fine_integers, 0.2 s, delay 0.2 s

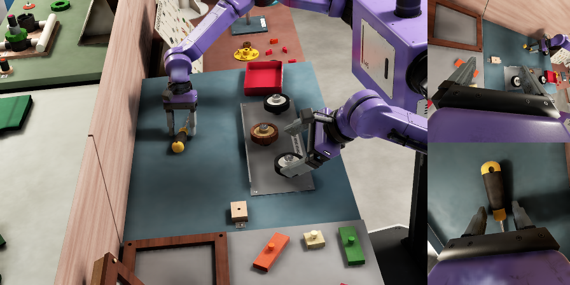R 637 -242 23, 12 29 -95, 92 -38 0, 56. L 477 322 290, 59 -53 -61, -38 -85 37, 94. Base. Camera 819 1413 1123, -13 -81 -57, -97 23 -10
63729,-24198,2274,-24473,-16315,-3860,5600,47654,32231,28997,24243,-3048,9854,9400,0,0,0

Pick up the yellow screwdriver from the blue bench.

63745,-24058,1754,-24485,-16304,-3891,5600,47634,32232,29011,24240,-3050,9859,9400,4,0,-1
